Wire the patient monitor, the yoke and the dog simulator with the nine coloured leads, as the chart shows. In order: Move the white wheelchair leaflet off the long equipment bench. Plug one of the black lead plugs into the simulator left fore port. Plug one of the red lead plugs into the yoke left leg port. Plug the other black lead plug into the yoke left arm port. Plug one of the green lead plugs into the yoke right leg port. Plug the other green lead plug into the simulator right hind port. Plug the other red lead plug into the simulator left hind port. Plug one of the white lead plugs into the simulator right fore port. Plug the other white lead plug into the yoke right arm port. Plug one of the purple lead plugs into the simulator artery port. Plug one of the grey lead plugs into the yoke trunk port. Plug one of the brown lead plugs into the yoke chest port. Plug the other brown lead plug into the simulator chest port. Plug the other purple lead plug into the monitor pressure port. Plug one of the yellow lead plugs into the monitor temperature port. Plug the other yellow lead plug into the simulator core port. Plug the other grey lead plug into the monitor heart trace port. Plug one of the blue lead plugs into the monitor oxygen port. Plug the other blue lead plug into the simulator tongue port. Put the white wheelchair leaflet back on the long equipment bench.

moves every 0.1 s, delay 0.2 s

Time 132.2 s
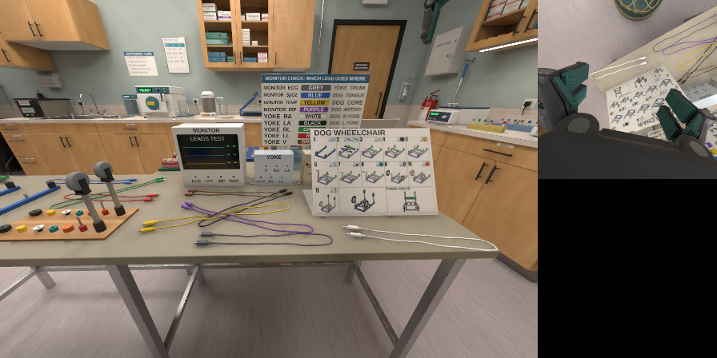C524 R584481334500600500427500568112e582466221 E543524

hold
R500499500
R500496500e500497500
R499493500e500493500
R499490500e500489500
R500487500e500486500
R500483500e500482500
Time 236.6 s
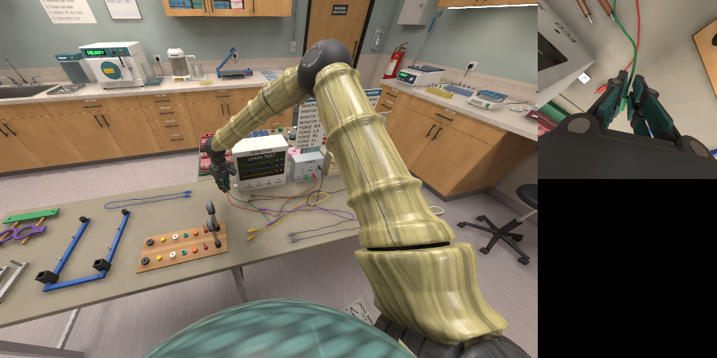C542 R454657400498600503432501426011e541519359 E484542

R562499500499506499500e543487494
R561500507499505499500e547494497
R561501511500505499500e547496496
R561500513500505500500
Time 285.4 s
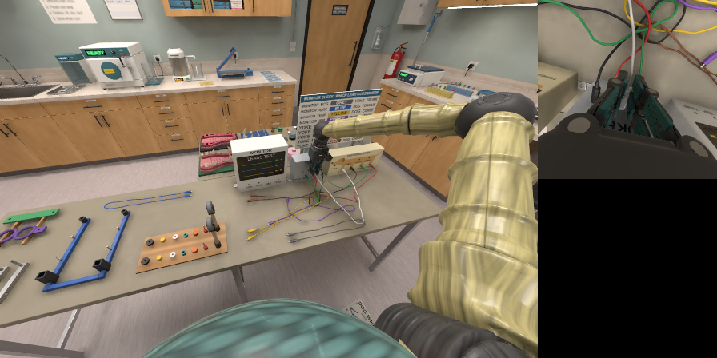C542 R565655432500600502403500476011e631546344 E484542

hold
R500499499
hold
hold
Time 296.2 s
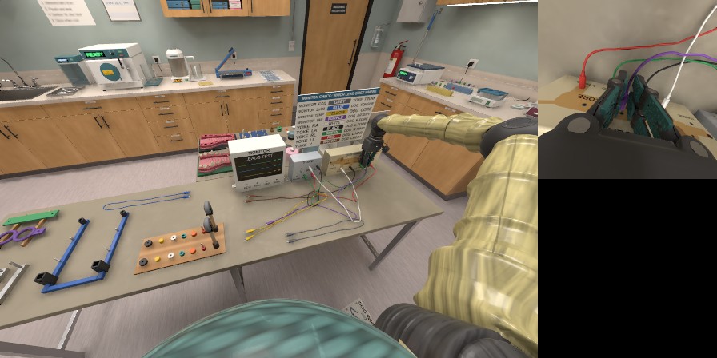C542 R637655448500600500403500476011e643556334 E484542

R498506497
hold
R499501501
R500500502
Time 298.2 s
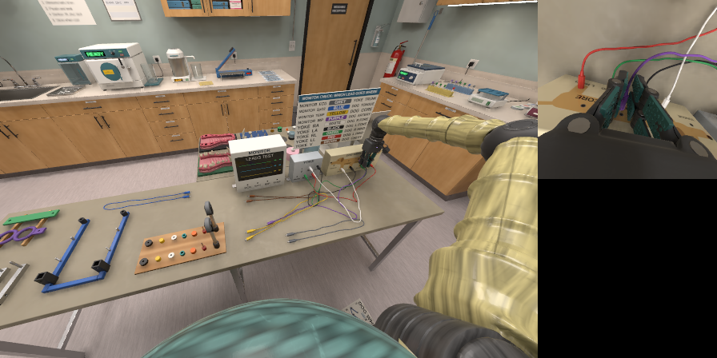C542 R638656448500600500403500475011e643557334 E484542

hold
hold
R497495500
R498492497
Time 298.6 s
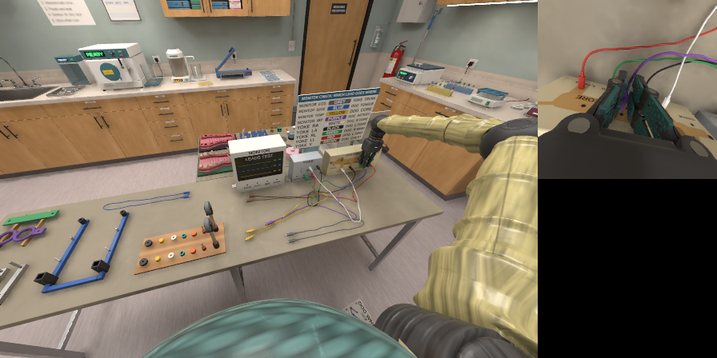C542 R637656448500600500403500476011e643557334 E484542

R498493497
hold
R498499500
R499500502
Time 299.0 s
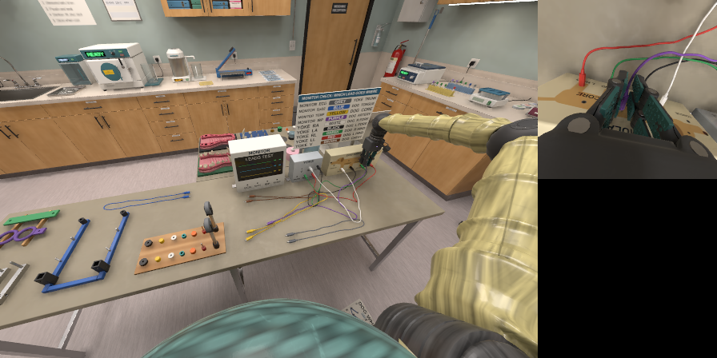C542 R637654447500600502403500476011e644556331 E484542

R499500503
R498500504
R498500504
R498500505
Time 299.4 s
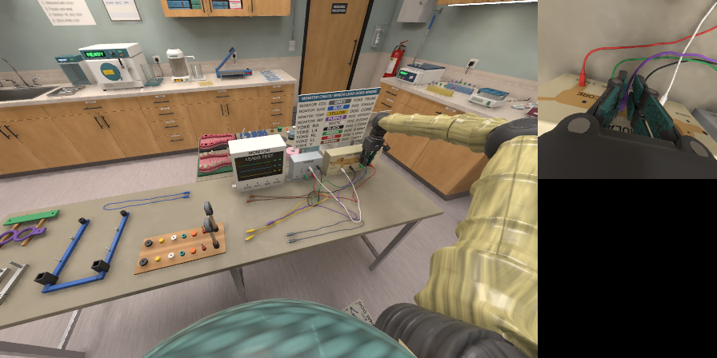C542 R637654448500600501403500476011e644556333 E484542

hold
hold
R501503501
R503504498
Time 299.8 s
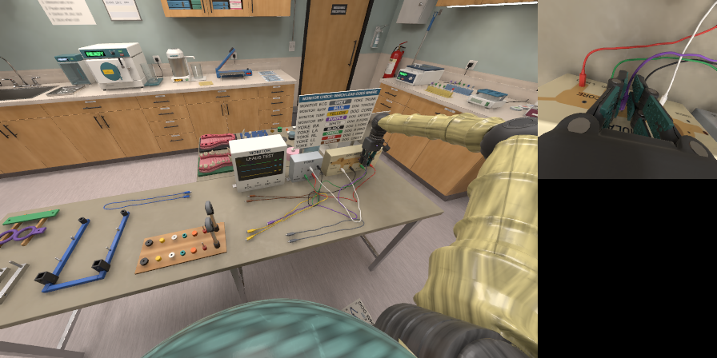C542 R638653448500600500403500476011e645556334 E484542

R503504498
hold
R502501501
R502501502
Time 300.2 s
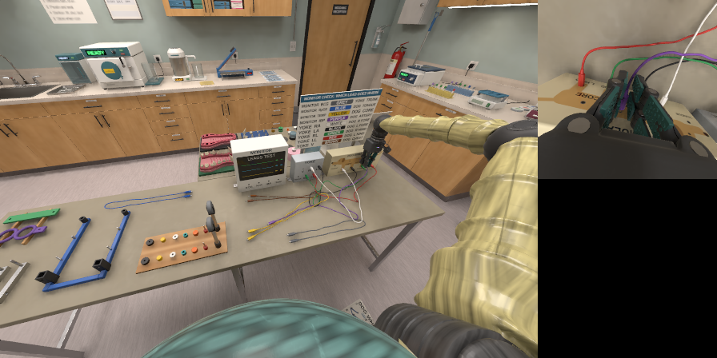C542 R640654448500600502403500476011e647557333 E484542

R502501503
R501501504
hold
hold
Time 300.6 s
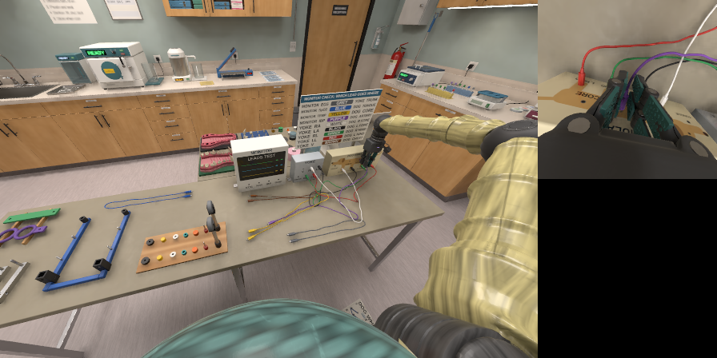C542 R640654449499600502403499474011e647557334 E484542

R502501502
R501501503
hold
hold
R501501503
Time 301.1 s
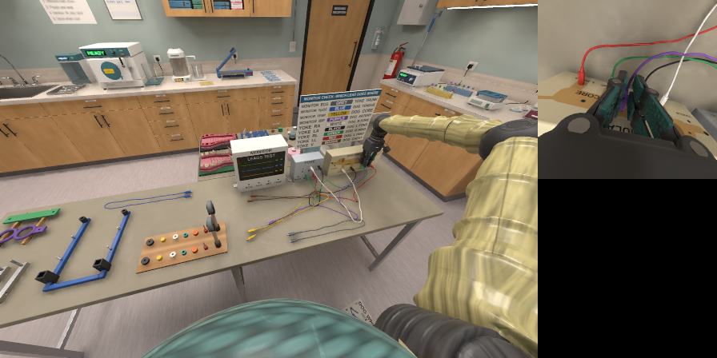C542 R640654450499600502403500475011e646557335 E484542

R500500504
R500500506
R499500507501501500500
R499501507
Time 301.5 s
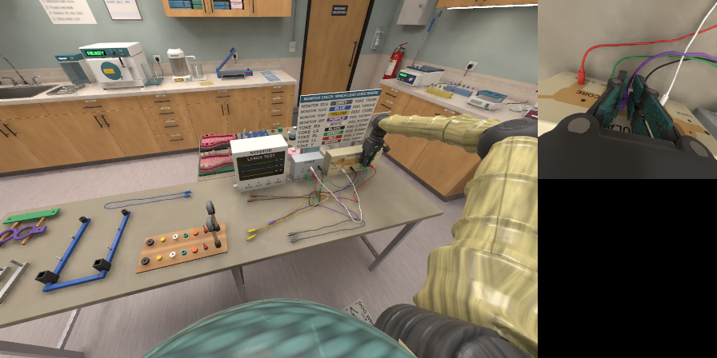C542 R640654450499600501403499475011e645557336 E484542

R499500507
hold
hold
R499500508502501499500
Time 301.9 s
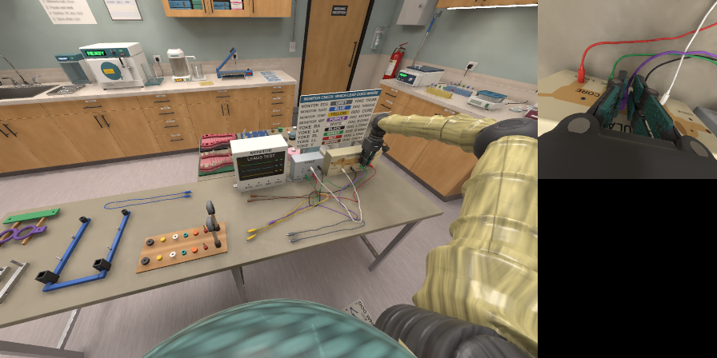C542 R639654451499600501403499475011e644557337 E484542

R499500509503501500500
R499500510
R499500509
R500499504501501499500
R501499500
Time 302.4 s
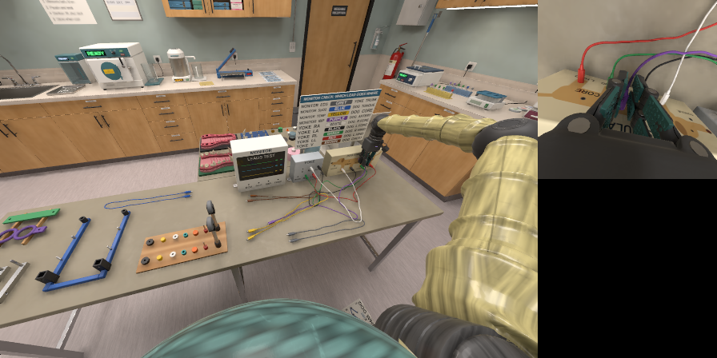C542 R639655452499600501403499475011e644558338 E484542

R501499499
R501499500501501500512
R501499500
R501499499
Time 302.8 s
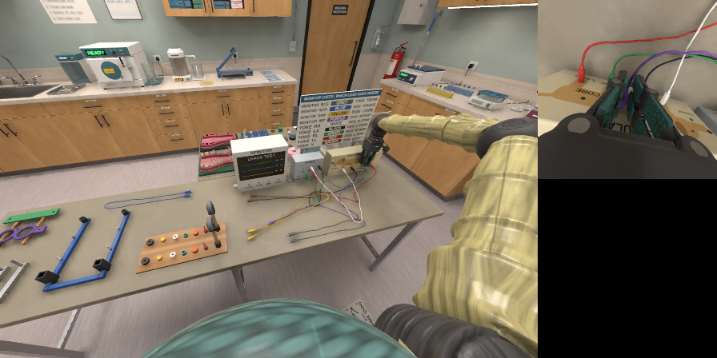C542 R640655450499600502403500476014e645557336 E484542

hold
hold
hold
R498499500
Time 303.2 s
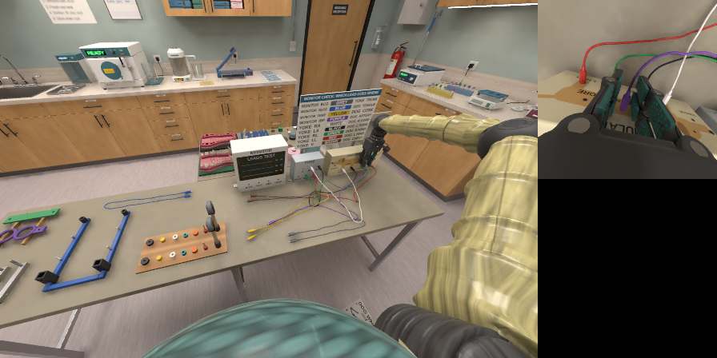C542 R640655450499600502403500476023e645557335 E484542

hold
R496498500
R496497499
R498493498
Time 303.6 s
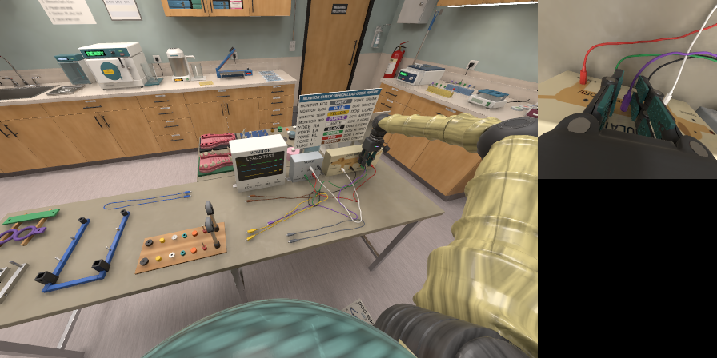C542 R639655450499600502403500476023e643556335 E484542

R499488495e505502497
R501480485e514499486
R501476474500499500535e522496476
R490480462500493500500e528499468
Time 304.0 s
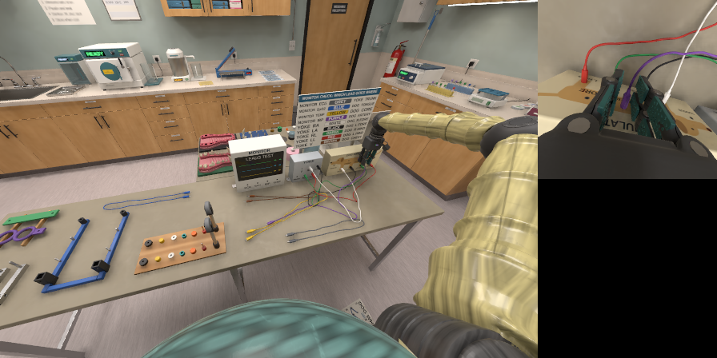C542 R637652448499600502403500476023e645555330 E484542

R475489455500487500500e529504466
R463498455499483500500e524507470
R455503459499481500500e518511478
R451506460499479500500
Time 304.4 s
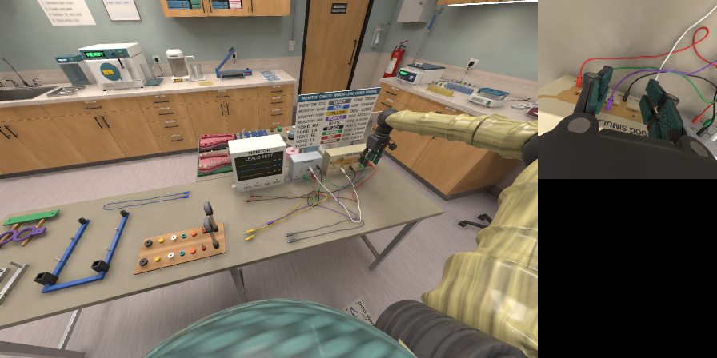C542 R631644432499600503407500464058e657554316 E484542

R451507460499479500500
R452506460499479500500
R452506460499479501500
R452507460499479501500e506511493
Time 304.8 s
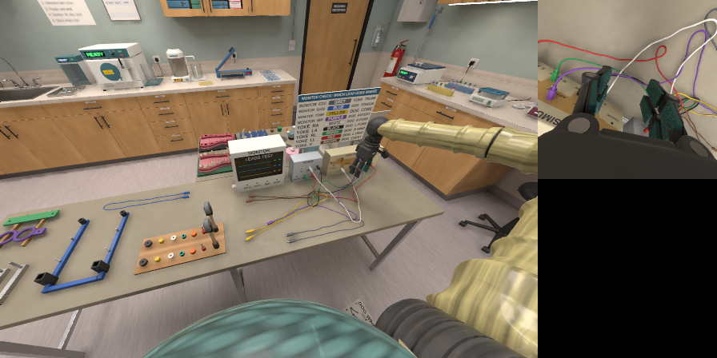C542 R610647415499600503422501437058e661557309 E484542

R452507461499479501500e503508497
R453508461499479501500e501504499
R454508462499480501500e499501502
R455508462499480501500e497498505
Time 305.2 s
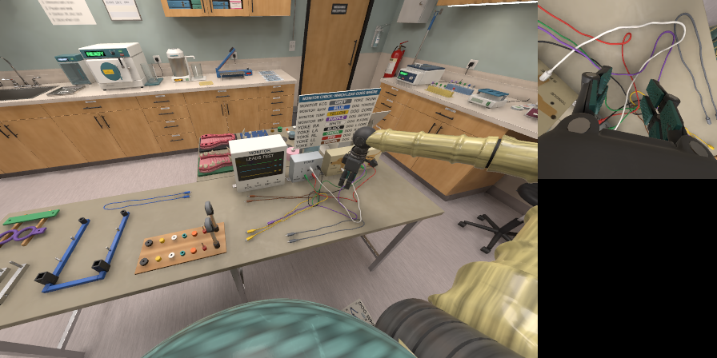C542 R591648399499600502445501416058e665559308 E484542

R456507462499479501500e493493509
R456508462499479501500e490491513
R454507461499479501500e486488517
R452505460499479501500e482485521
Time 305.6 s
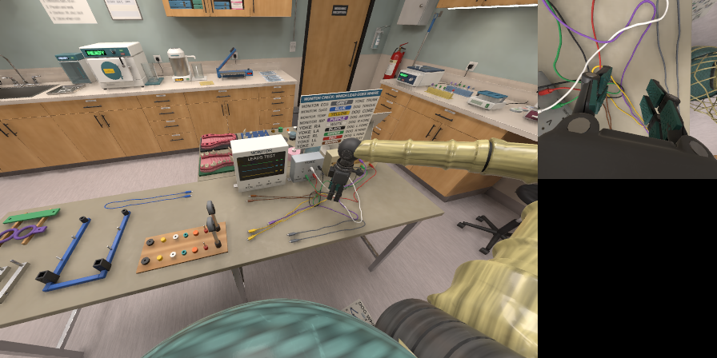C542 R573651383498600501473501404058e663555312 E484542

R452505460499479500500e478484525
R452506461500479500500e475483528
R454508462500480501500e471484530
R460514467499483501500e469488531
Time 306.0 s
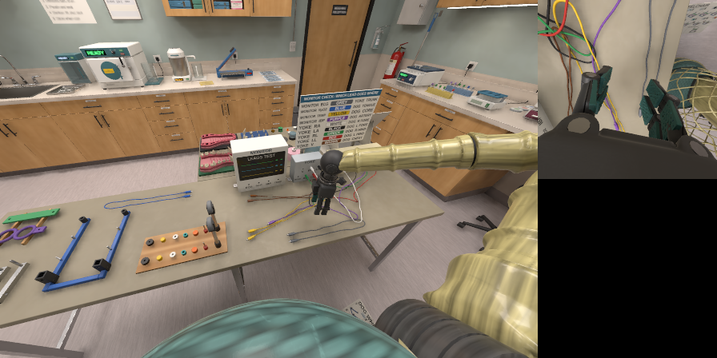C542 R553653366498600501504501400058e654548323 E484542

R467521474499486501500e470495530
R481524484499492501500e478502522
R494522494499497501500e490507512
R500514499
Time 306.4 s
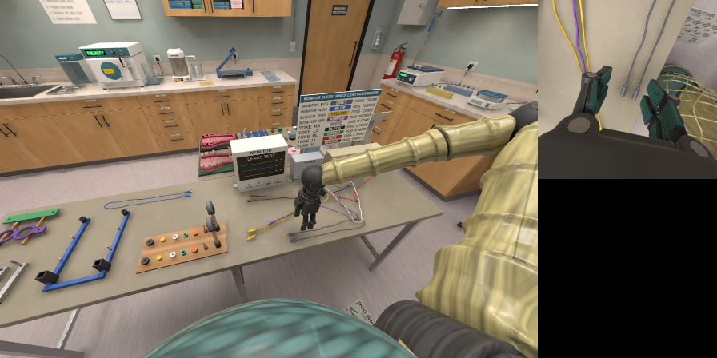C542 R537661353498600500528500404058e642545335 E484542

hold
hold
hold
hold
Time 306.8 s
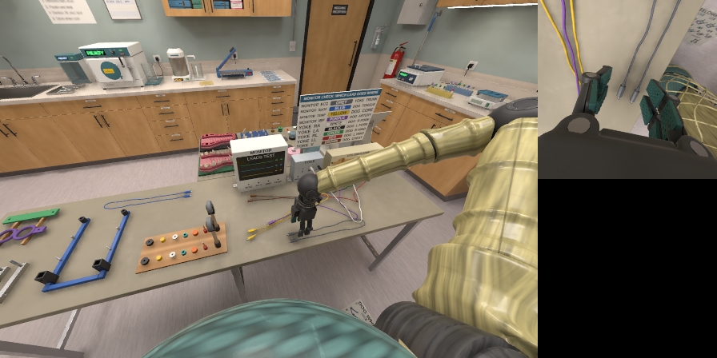C542 R537665353497600499529500404058e641546337 E484542

R498506501500502500463
R497513501500503500500
R496515501500503500500
R496514502500503500500
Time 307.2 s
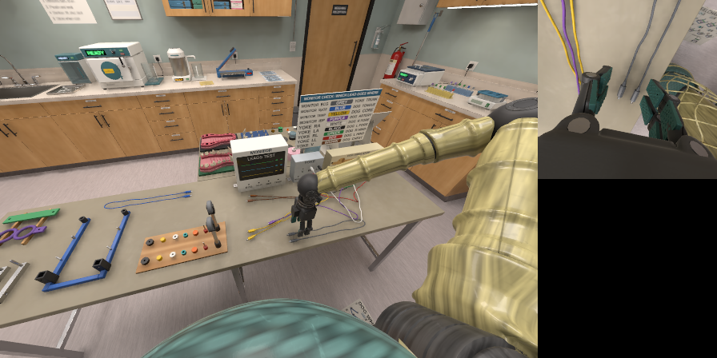C542 R536667353497600499527500404050e639547338 E484542

R498514501
R499514500500501500500e496508506
R500511499e498508504
R500509500e498505503
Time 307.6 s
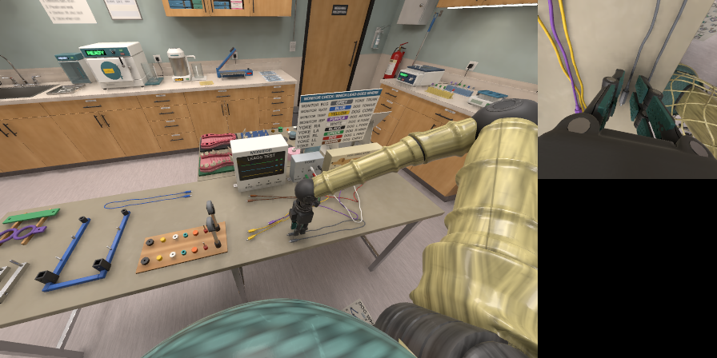C542 R535673354497600499524500403021e636550342 E484542

R500507500e499504502
R499505500
hold
R500504500500500500490
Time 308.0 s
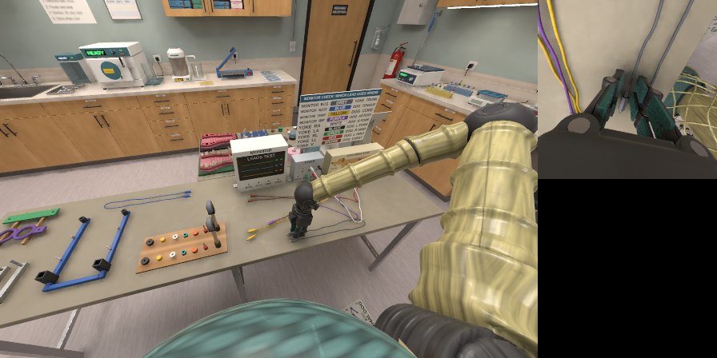C542 R535677354498600499523500403021e635551343 E484542

R500504500500500501490
R500504500500500501490
R500503500500500501487
hold
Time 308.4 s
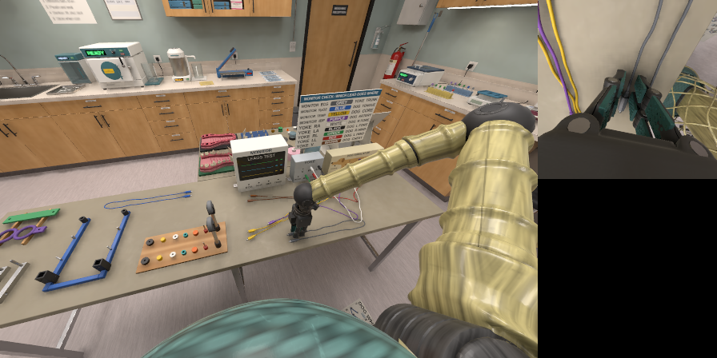C542 R535677354498600499523500403012e635551343 E484542

hold
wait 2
R499499500
R499492500
R500477500
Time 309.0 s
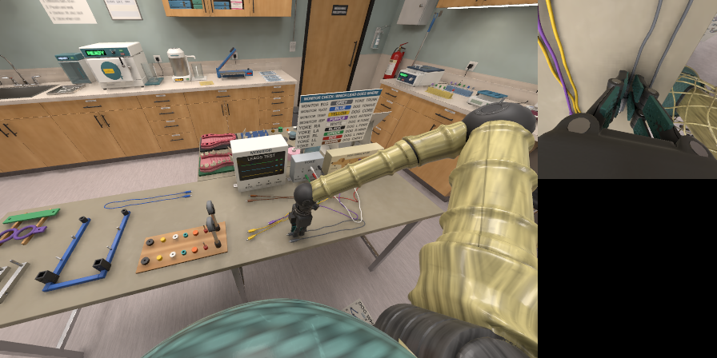C542 R535677354498600499523500403011e635551343 E484542

R501464502500502500500e513486485
R504463513500512500500e515489483
R508472526500522500500e512493486
R511484533500527500500e507497491
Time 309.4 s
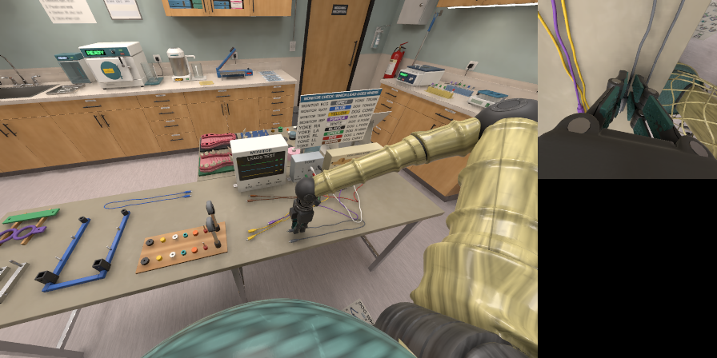C542 R536666355497600500520500402011e640547337 E484542

R512492535500528500500e504500495
R511495534500528500500e502501498
R511496534500529499500
R511497534500529499500
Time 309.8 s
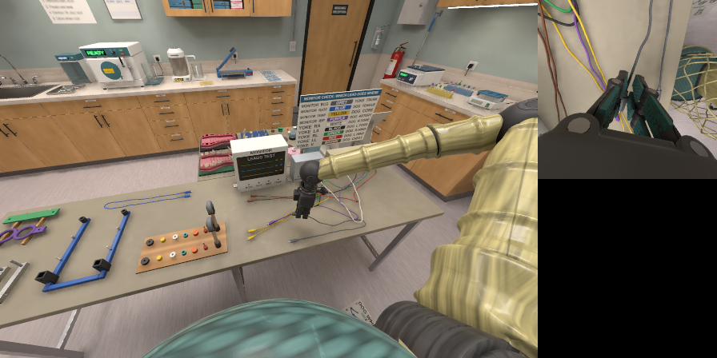C542 R541660369497600500480500402011e643546334 E484542

R511497534501529500500e499501501
R511496534501528500500e500502501
R512496534501528500500e496500503
R511497534501528500500e495498504
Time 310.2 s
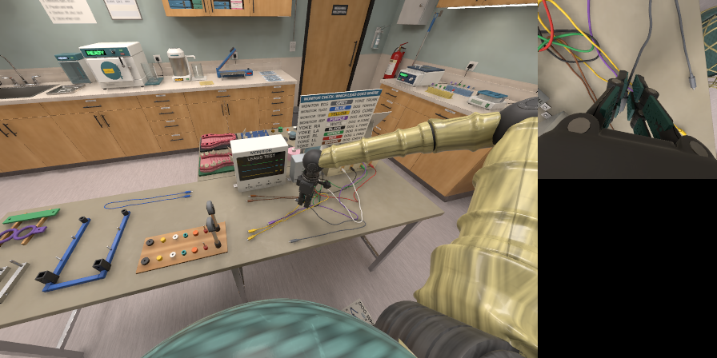C542 R546658384498600501440500420011e643546335 E484542

R511497535500529500500e493500506
R511500536500529500500e491500508
R509505537501526500500e487500511
R504514534501518499500e483503516
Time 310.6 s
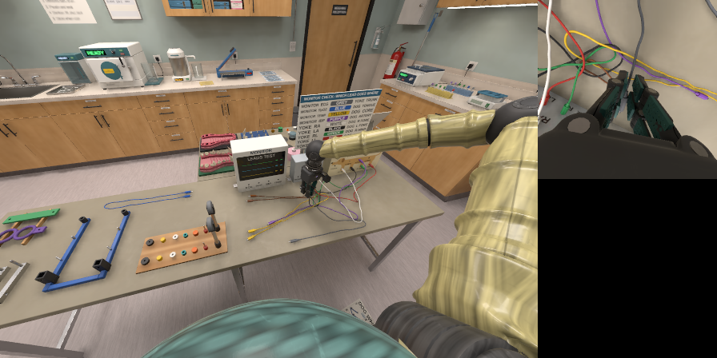C542 R551657399498600502412499453011e640545337 E484542

R499522529501510499500
R496523522501504500500
R496518514
R498509506
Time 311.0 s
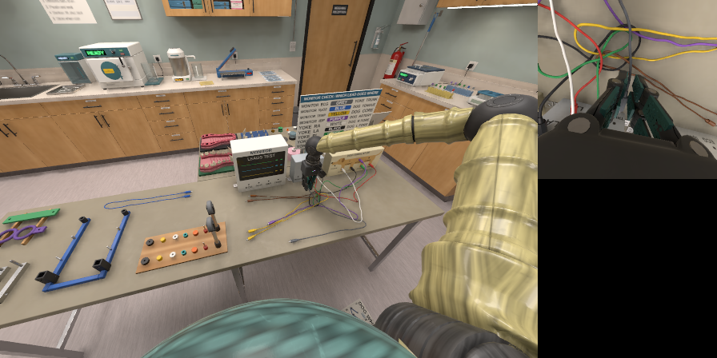C542 R552664413500600502403500476011e632548345 E484542

hold
hold
hold
hold
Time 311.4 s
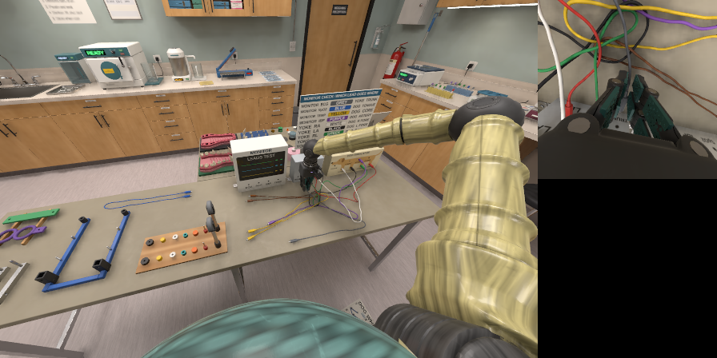C542 R552668416499600503403500476011e630548346 E484542

R499499499
hold
hold
R499499499
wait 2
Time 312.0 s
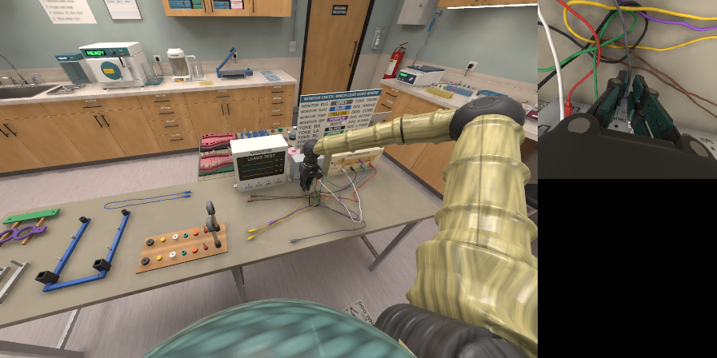C542 R552668416499600503403500476011e630548346 E484542

R496499507
R493499514
R492499515e490504508
R495499513
R498500509
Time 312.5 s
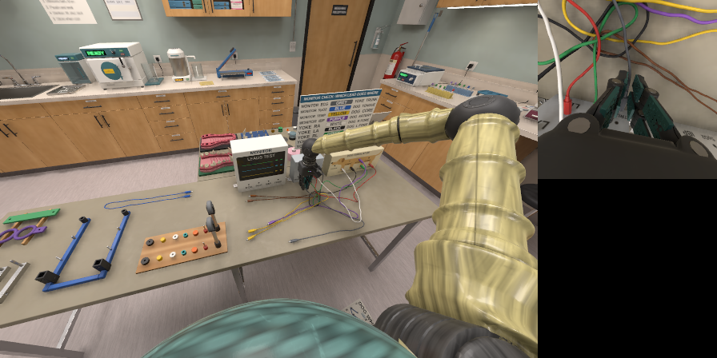C542 R550668420499600502403500476011e627549349 E484542

R498499507
R497499506
R497499505
R498499505
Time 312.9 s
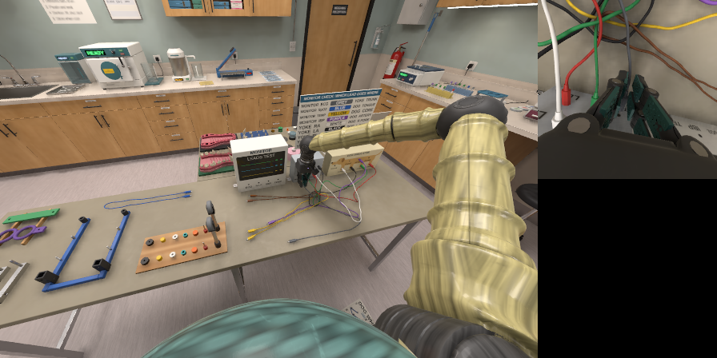C542 R549667424499600503403500476011e625549350 E484542

R498499505
R498499505
R498500506
R498500507
